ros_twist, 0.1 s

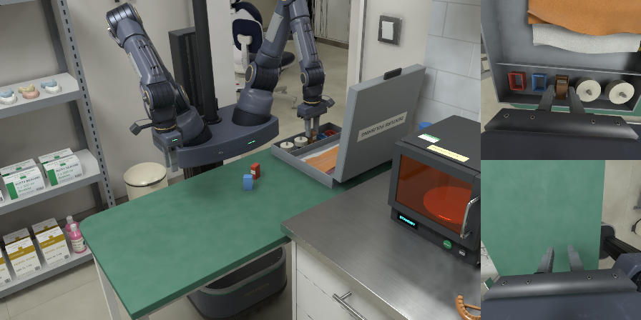R 379 -354 160, 0 0 -100, -100 -1 0, 27. L 305 258 56, 0 0 -100, 2 -100 0, 27. Base. Camera 1493 -766 804, -76 44 -48, 53 84 -6

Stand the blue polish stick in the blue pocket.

right_twist: {linear: {x: 0.000, y: 0.000, z: 0.000}, angular: {x: 0.00, y: 0.00, z: 0.00}}
right_gripper: {position: 0.027}
left_twist: {linear: {x: -0.001, y: 0.001, z: 0.126}, angular: {x: 0.00, y: 0.00, z: 0.00}}
left_gripper: {position: 0.038}
cmd_vel: {linear: {x: 0.000, y: 0.000}, angular: {z: 0.00}}
